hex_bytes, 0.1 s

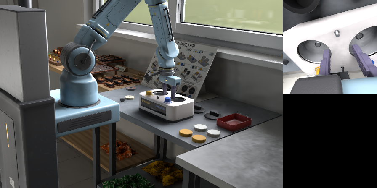R 119 468 1548, 0 100 0, 62 0 -79, 46. Base. Camera 556, 1 29 96, 100 -2 0

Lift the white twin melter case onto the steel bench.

7FA81480C8008008005C2800800800
